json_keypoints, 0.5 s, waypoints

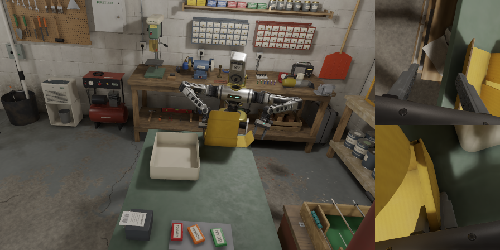R 528 -167 881, 45 7 -89, 16 -99 0, 9. L 446 224 922, 42 -20 -89, 17 -94 29, 62. Base. Camera 2134 28 1926, -85 -18 -50, -23 97 5
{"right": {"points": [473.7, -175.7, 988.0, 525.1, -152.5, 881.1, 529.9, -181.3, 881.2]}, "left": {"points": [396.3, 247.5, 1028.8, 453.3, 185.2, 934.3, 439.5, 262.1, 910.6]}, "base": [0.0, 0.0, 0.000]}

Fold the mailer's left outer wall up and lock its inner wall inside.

{"right": {"points": [475.2, -176.2, 969.9, 528.7, -153.6, 864.1, 532.9, -179.9, 864.0]}, "left": {"points": [403.5, 216.4, 1030.0, 461.1, 148.7, 939.6, 447.8, 224.8, 911.5]}, "base": [0.0, -0.1, 0.000]}
